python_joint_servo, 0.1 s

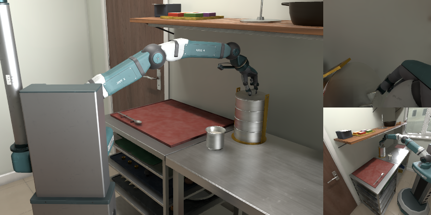R joints 66 55 42 42 -22, 380 -715 233, -16 -20 -97, 67 -74 5, 13, tips 17 29 124, 15 68 125, 7 45 63. Torso joints 686. Base. Camera -1042 -351 636, 95 4 -32, 4 -100 -2
arm.servo_j([1.152, 0.954, 0.730, 0.725, -0.392])
arm.gripper.move(0.013)
arm.move_thumb(0.017, 0.029, 0.124)
arm.move_index(0.015, 0.068, 0.125)
arm.move_middle(0.007, 0.045, 0.063)
torso.move(0.686)
base.move(0.000, 0.000, 0.000)

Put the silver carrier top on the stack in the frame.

arm.servo_j([1.154, 0.964, 0.715, 0.733, -0.393])
arm.gripper.move(0.000)
arm.move_thumb(0.017, 0.032, 0.123)
arm.move_index(0.016, 0.065, 0.124)
arm.move_middle(0.007, 0.044, 0.063)
